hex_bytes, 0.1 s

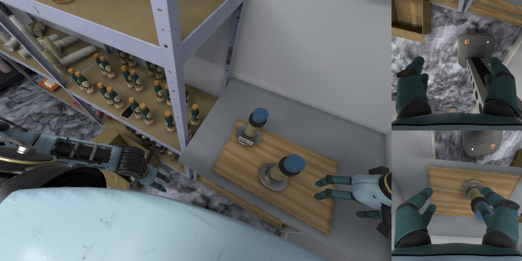R 388 457 56, 0 100 0, -91 0 41, 85, tips 19 -50 131, 19 51 131, -19 51 131, -19 -51 131. L -181 645 147, 0 100 0, 95 0 -31, 112, tips 19 66 131, 19 -66 131, -19 -66 131, -19 66 131. Base. Camera 728, 0 86 50, 100 0 0

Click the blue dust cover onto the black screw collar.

done
